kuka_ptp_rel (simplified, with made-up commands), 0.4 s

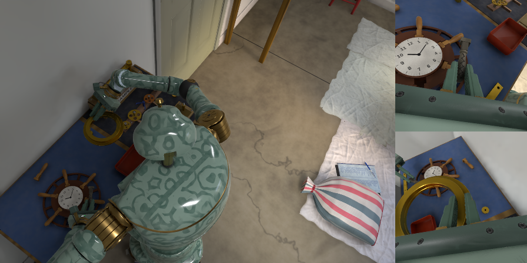R joints 57 31 -56 89 116 -73 154, 500 -30 229, 5 80 -60, 100 -7 0, 15. L joints 13 80 -77 132 121 24 91, 268 220 80, 58 -58 -57, -69 -72 2, 14. Torso joints 461. Base. Camera -204 248 1396, 25 -41 -88, -74 -67 10

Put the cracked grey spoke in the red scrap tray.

R: PTP_REL {A1 -0.01, A2 0.14, A3 0.01, A4 0.24, A5 0.03, A6 0.02, A7 0.12}
R: GRIP(0.0)
L: PTP_REL {A1 17.13, A2 -8.87, A3 -10.74, A4 -3.17, A5 18.34, A6 -11.07, A7 -16.25}
L: GRIP(0.0)
